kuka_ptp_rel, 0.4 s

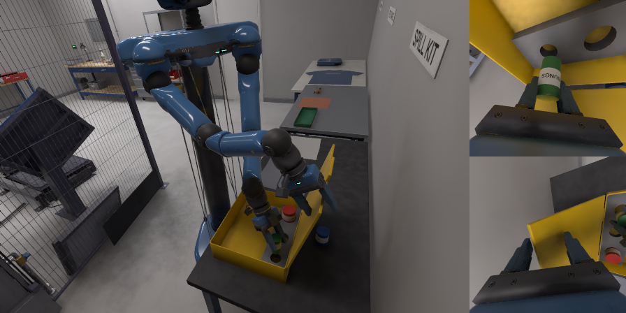R joints -17 61 51 13 -81 -112, 788 50 1215, 42 35 -84, -63 -55 -55, 64. L joints -28 30 63 -23 -67 43, 675 -13 969, 56 11 -82, -19 98 0, 38. Torso joints 801. Base. Camera 1133 -317 1702, -79 31 -54, 42 90 -10

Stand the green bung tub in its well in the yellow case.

R: PTP_REL {A1 0.00, A2 -0.09, A3 0.23, A4 0.00, A5 -0.11, A6 0.03}
L: PTP_REL {A1 -0.12, A2 2.69, A3 -7.65, A4 -1.05, A5 4.51, A6 2.35}
L: GRIP(23.7)
